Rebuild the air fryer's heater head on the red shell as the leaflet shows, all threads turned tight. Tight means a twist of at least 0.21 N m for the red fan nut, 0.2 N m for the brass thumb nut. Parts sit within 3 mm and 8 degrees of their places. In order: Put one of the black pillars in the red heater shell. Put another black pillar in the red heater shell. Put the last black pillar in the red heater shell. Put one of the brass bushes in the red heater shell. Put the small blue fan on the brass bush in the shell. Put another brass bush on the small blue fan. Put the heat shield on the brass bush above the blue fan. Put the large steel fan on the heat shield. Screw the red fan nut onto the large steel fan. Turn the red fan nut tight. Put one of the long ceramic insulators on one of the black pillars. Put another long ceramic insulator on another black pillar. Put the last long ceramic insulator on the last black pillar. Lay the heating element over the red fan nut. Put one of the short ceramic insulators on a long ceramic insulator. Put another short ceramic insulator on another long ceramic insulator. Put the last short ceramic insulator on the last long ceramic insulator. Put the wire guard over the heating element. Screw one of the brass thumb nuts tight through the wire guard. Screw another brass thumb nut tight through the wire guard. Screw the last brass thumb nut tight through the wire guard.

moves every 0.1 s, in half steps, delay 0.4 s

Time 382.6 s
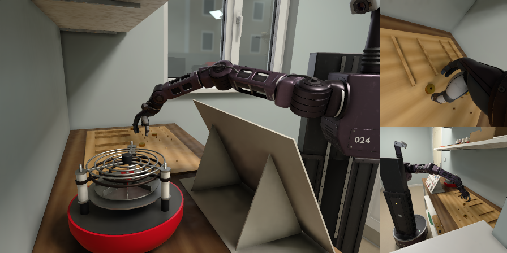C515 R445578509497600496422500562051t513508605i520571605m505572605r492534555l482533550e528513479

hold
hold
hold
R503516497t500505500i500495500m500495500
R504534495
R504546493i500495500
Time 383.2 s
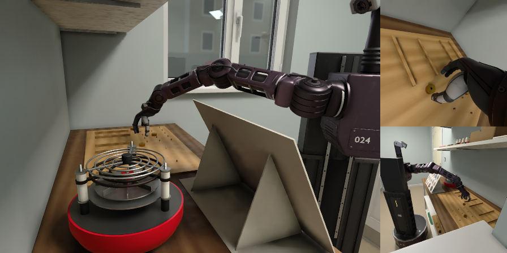C515 R445578508497600496422500562051t513508605i520571605m505572605r492534555l482533550e527511478

R504546495t499504500i500495500m500496500
R504538495t499504500i500495500m500496500
R503528497t500504500i500495500m500496500
R503514497t500504500i500495500m500496500
Rt500504500i500496500m500496500
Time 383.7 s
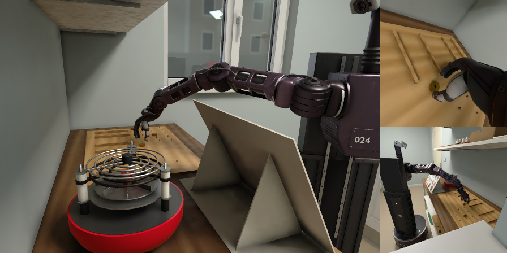C515 R445586508497600496422500562040t513513605i520565605m505566605r492534555l482533550e526516477

Rt500505500i500496500m500496500
Rt500505500i500496500m500496500
Rt500505500i500496500m500496500
Rt500505500i500499500m500496501
Rt500500499i500501500m500496501
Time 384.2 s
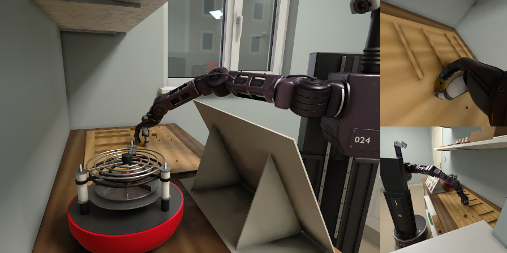C515 R445590508497600496422500562027t513519605i520557605m505560605r492534555l482533550e525519477

Rm500495500
Rt500508498i499495499m500498498
R503494497t501515497i499493499m500496498r500500498l500500498
R503484497t501512498i499495499m500499499
R504468495499498502500t501511498i499494499m500497499r500500498e503478499
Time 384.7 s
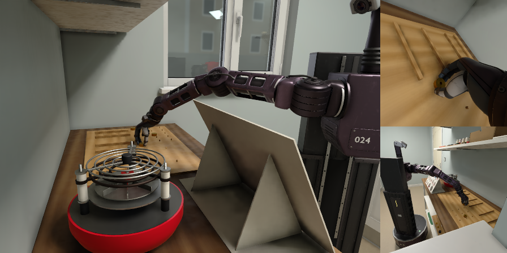C515 R445590508497600496422500562023t513520604i520557605m505555606r492534555l482533550e525519477

R504452489499494502500t501511497i499492498m500495498r500500498l501500498
R506440470500488500500t502512497r500500498
R507432441500480500500r500500498l500500498
R509434412500474500500t502514496i499491497m500494497r500500498l500500498
R509440393500472500500t502516495i499490497m500493497r500500498
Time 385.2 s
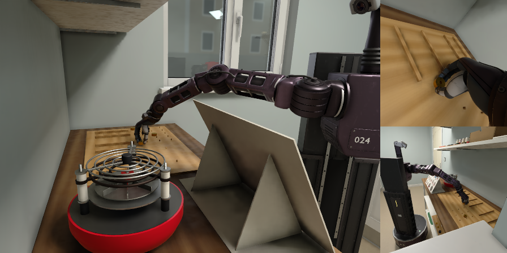C515 R445585507496600496421500561019t512524604i520556606m505555605r492534553l482533547e526514477

R507446386500474500500t502518494i498489496r500500498l500501498
R505448386500476500500i498490497r500501498
R503450385498474499500e503448467
R501450384498474499500l500501499e503456467
R499450384497472501500
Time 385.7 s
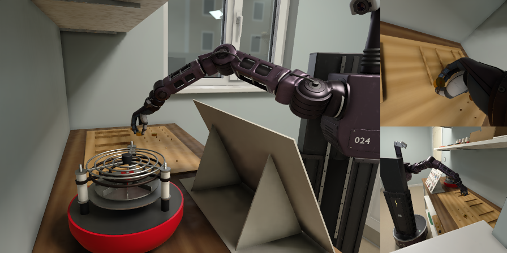C515 R447570488497600496411500545018t512524604i520556605m505554605r492534550l482533545e529496473

R499450386499472502500t503517495i499489497r499501499
R496450387500470500500
R496448387500468500500
R494450386498468499500
R494450388498466499500
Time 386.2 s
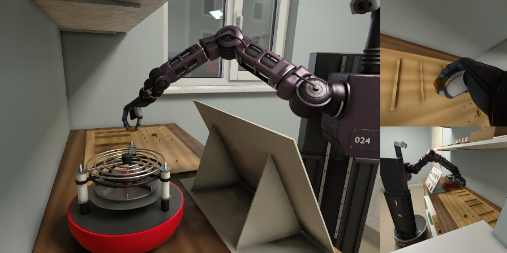C515 R446558460498600495403499524018t512524604i520556605m505554605r492535548l482535543e530485465

R492452387498464499500
R490454385498462499500
R490458385500462500500e467520466
R490460385499460502500e463524460
R492464381499460502500e461530453
